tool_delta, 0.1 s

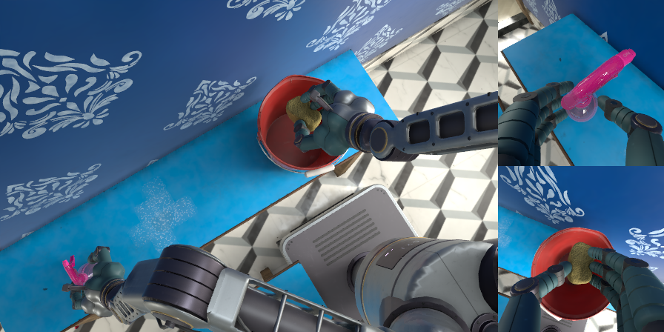R 175 1049 293, -33 86 39, 61 -12 78, 41, tips 0 -36 233, 37 28 235, 0 33 235, -37 31 235. L -495 1321 -163, -60 80 9, 15 0 99, 73, tips 0 52 232, 37 -28 235, 0 -49 234, -37 -44 234. Camera 1996, 1 99 15, 100 -1 0

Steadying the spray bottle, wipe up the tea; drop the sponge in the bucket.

R500501500500500500485t500505498i500500500m500496499r500497499 L500500500500500500485t500492499i500503499m500504499r500506499
